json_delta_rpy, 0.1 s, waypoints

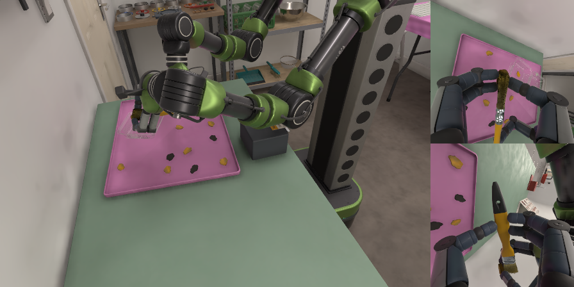R 613 289 1014, 0 87 -50, -25 48 84, 15, tips 0 -16 129, 12 16 130, -12 16 130. L 740 292 1031, 50 -43 -75, 0 -87 50, 11, tips 0 15 129, 12 -14 131, -12 -13 130. Base. Camera 663 900 1411, -14 -75 -64, -97 25 -7

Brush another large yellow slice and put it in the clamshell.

{"right": {"position": {"x": -13.2, "y": -3.1, "z": -6.6}, "rotation": {"roll": 0.0, "pitch": -0.5, "yaw": -0.3}, "grip": 0.00, "thumb": {"thumb_x": 0.0, "thumb_y": 11.7, "thumb_z": -6.6}, "index": {"index_x": 0.0, "index_y": -10.0, "index_z": -5.1}, "middle": {"middle_x": 0.0, "middle_y": -10.4, "middle_z": -4.8}}, "left": {"position": {"x": -0.2, "y": 0.4, "z": -0.6}, "rotation": {"roll": -0.1, "pitch": 0.4, "yaw": 0.6}, "grip": 0.00, "thumb": {"thumb_x": 0.0, "thumb_y": -4.3, "thumb_z": -2.5}, "index": {"index_x": 0.0, "index_y": 3.1, "index_z": -1.8}, "middle": {"middle_x": 0.0, "middle_y": 2.3, "middle_z": -1.2}}, "base": {"forward": -0.2, "left": 0.0, "turn_left": 0.0}}
